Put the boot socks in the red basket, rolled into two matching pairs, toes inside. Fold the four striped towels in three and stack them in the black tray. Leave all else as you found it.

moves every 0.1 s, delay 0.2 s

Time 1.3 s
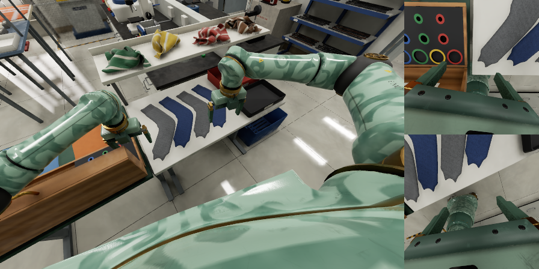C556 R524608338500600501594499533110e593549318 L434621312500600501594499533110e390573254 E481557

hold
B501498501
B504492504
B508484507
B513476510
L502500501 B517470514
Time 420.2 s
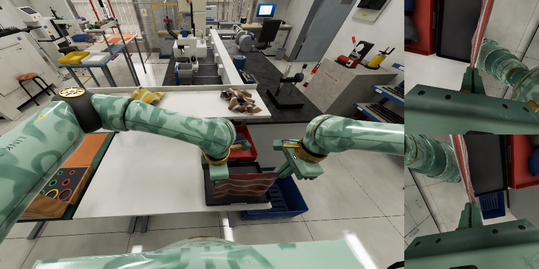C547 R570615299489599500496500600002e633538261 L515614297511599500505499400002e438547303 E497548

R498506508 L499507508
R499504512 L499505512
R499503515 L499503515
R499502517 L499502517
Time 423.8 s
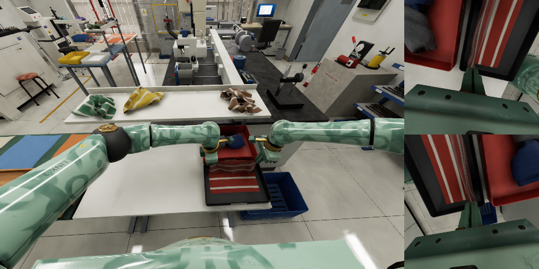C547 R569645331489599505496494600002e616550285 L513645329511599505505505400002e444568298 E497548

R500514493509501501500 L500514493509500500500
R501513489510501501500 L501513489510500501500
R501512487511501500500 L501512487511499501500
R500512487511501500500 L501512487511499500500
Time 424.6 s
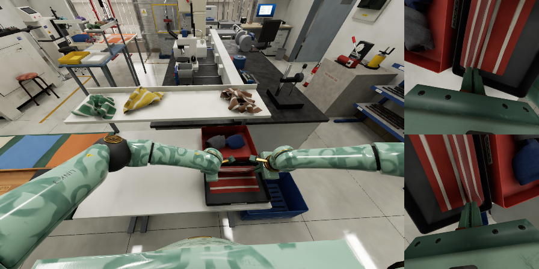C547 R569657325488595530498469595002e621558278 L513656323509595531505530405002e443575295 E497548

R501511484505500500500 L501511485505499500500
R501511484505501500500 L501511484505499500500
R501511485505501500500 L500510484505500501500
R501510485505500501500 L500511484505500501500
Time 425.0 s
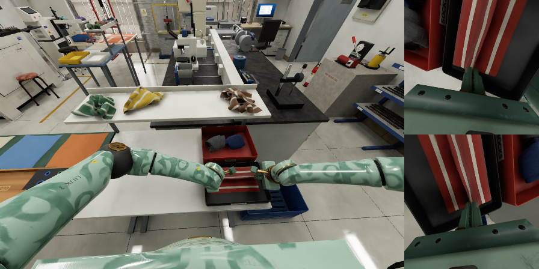C547 R569663318489592538498461592002e623564272 L514662316508592539506539408002e444580292 E497548

R501510485505500500500 L501510485505500500500
R500510486505500500500 L501509487504500500500
R500507490504500500500 L500507490503500500500
R500504494 L499505494
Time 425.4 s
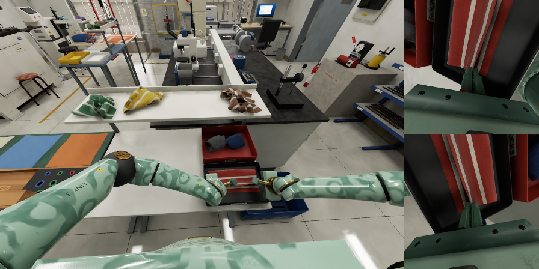C547 R570667312488589544498456590002e624568268 L514666310508589545506544411002e445584290 E497548

R500502497 L500502496501500500500
hold
hold
hold
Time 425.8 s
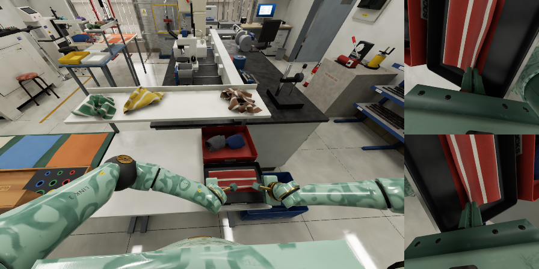C547 R570668310488588546498453589002e624570265 L514668308508588547506546412002e445587288 E497548

L500500500
R500500499 L500501499
R500501497 L500502497
R500502496 L500502496
R500502497 L500501497
R500501498500500500510 L500501498500500500510
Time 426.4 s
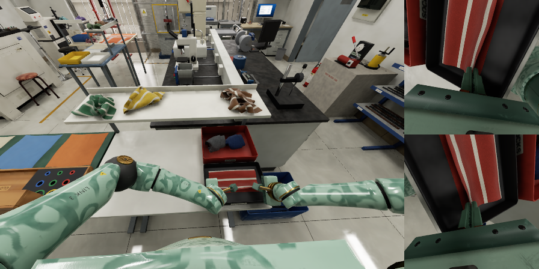C547 R570669309488588546498454589002e624570265 L514668307508588547506546412002e445587288 E497548

R500500498
L499499499
hold
R500499499500500500512 L500499499500500500512
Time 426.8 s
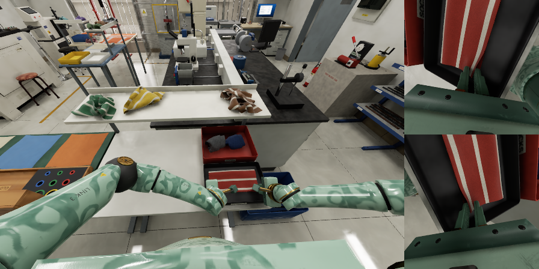C547 R570669308488588546498454589012e624571265 L514669306508588547506546412012e445588287 E497548

hold
R500498498500500500504 L500498498500500500504
R500495497 L500496497
R500494496 L500494496
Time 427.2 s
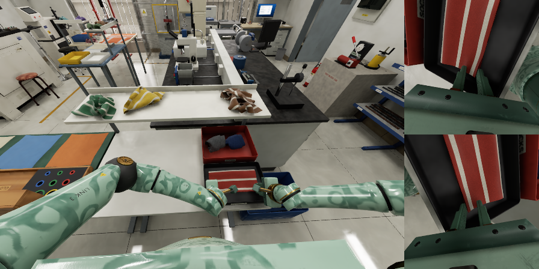C547 R570669308488588546498454589024e625571265 L514668306508588547506546412024e445588287 E497548

R500496497 L500495497
hold
hold
hold
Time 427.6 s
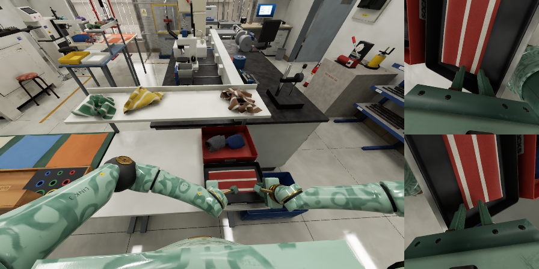C547 R570668307488588546498454589028e626570264 L514667305508588547506546412028e445587288 E497548

R500497499 L500498499
R500494498 L500495497
R500489496 L500490496
R500485494 L500485495e498493505
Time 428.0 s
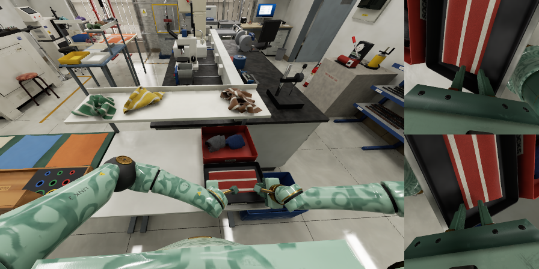C547 R570667307488588546498454589028e626570264 L514666305508588547506546412028e445587287 E497548

R501482494 L499481494e498492506
R502480494500500500503 L499480494500500500503e496492506
R503476496498500502500 L498476496498500498500
R504472497496499504500 L497472497496501496500
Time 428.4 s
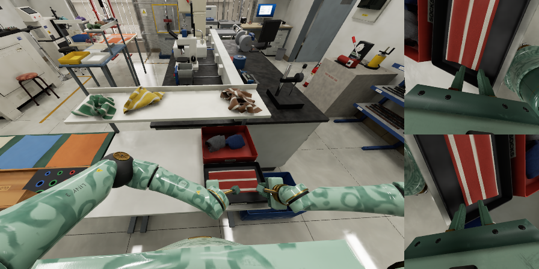C547 R570659304488588546498454589031e629565260 L514658302508588547506546412031e443584290 E497548

R505469500494498505500 L494469499495502495500
R506467501494498505504 L493468500494502494504
R506467502494498505500 L493468501494501494500
R506471501494498505500 L494471501495501494500
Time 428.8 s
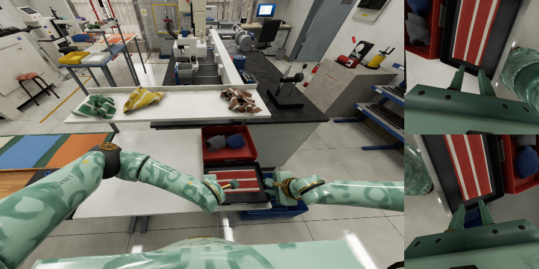C547 R572648304483590540499459591036e633558256 L512647301514590542507541409035e437579293 E497548

R505479501496499504500 L496479501496501496500
R503486501497499503500 L497487500497501498500
R501493500 L499493500
R500498500
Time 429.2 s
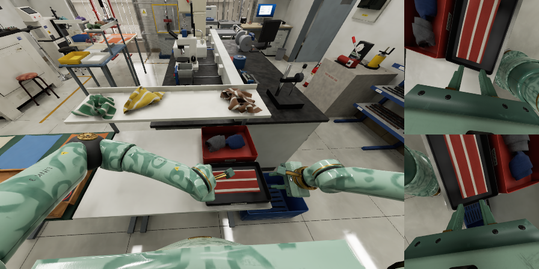C547 R574638304476591533500466594035e636550249 L510637302521591535508534406035e429573295 E497548

hold
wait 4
L499501499
hold
hold
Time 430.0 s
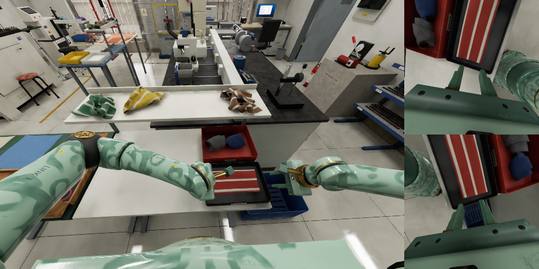C547 R575637304475591532500467594035e637549249 L509636302521592534508533406035e428572296 E497548

hold
R500495502
R500489505500499499500
R500480511499498498500
R500472516498497497500
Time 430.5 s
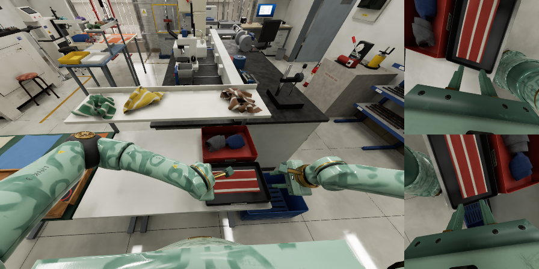C547 R574636304475591532500467594035e637549248 L509636302521592534508533406035e428572296 E497548

R500467518498496497500
R500465519498495497500
R500465520498495497500
R500464520498496496500e496489516
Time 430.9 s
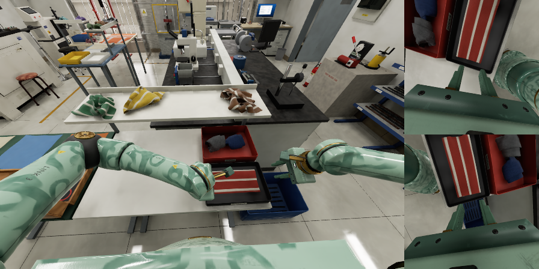C547 R575625310477593529495469595035e637547250 L509636302521592534508533406035e428572295 E497548

R500464520498496496500
R500465521498496497500
R500467521498495497500
R499467523498495496500
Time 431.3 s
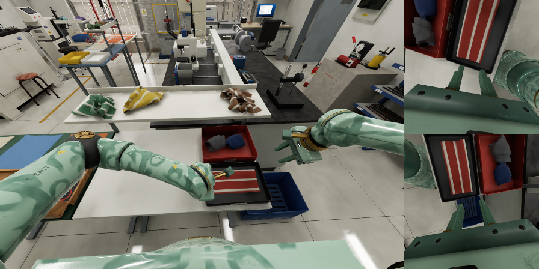C547 R575608320481595524486473595035e635542257 L509636302521592534508533406035e428572295 E497548

R498468525498495496500
R497469526498495496500
R497469526498495495500
R498470526497495495500
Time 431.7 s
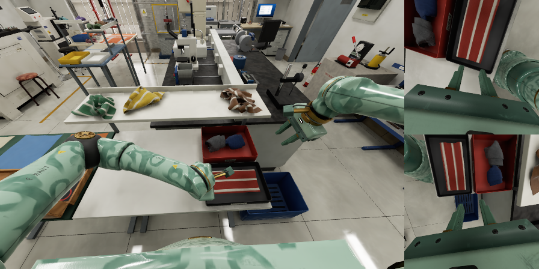C547 R575596329484597520479476595035e631538264 L509636302521592534508533406035e428572296 E497548

R497471528498495496500
R496474529498495496500
R495482531498494495500
R494489533498494495500
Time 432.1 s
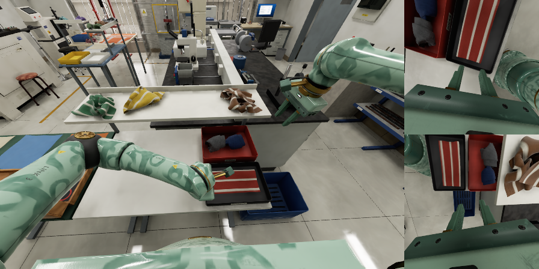C547 R573582342489598515470482594035e622531278 L509636302521592534508533406035e428572295 E497548

R493497536498495495500
R492503538498495496500
R492505537498495496500
R493504534498495496500
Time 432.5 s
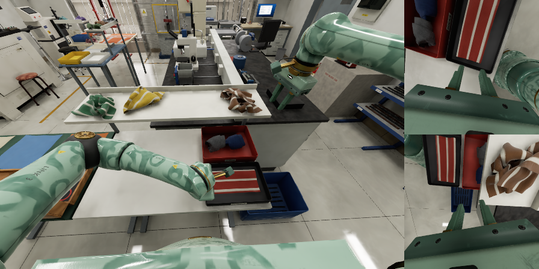C547 R571578356494599510461489591035e609529291 L509636302521592534508533406035e428572296 E497548

R495503526499496497500
R497503516500498498500
R500502507501499498500
hold
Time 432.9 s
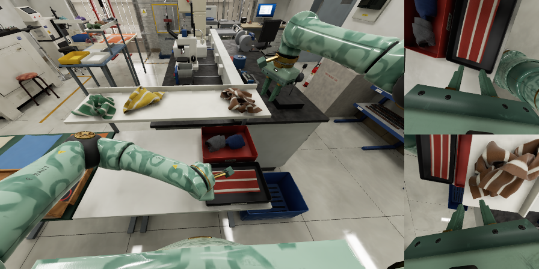C547 R568580369498600506454494589035e596530299 L509636301521592534508533406035e428572295 E497548

hold
hold
R499503501500500500500e499497501
R499507502499500500496
